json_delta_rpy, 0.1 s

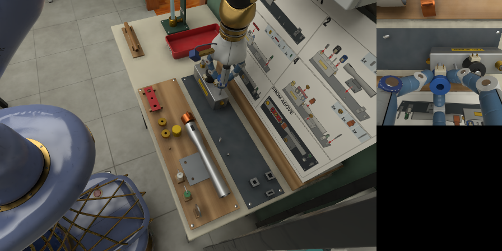R 603 -42 117, 0 0 -100, 67 74 -1, 24, tips 0 -18 146, 17 11 146, -19 11 146. Base. Camera 278 -332 593, 29 40 -87, 82 -57 2

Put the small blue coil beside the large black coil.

{"arm": {"position": {"x": -0.8, "y": -0.3, "z": -1.6}, "grip": 0.06}}
